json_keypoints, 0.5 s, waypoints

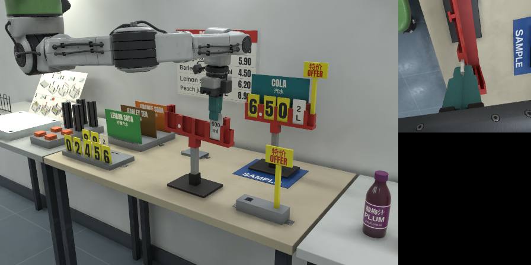R 697 -322 1088, -1 6 -100, 100 8 0, 3. Base. Camera -177 -1060 1389, 70 65 -30, 67 -74 -2
{"arm": {"points": [698.1, -328.6, 1207.4, 685.9, -322.9, 1087.6, 708.7, -321.1, 1087.5]}, "base": [0.0, 0.0, 0.000]}

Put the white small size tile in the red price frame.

{"arm": {"points": [697.4, -328.6, 1203.2, 673.1, -323.0, 1083.5, 720.8, -319.1, 1083.5]}, "base": [0.0, 0.1, 0.000]}
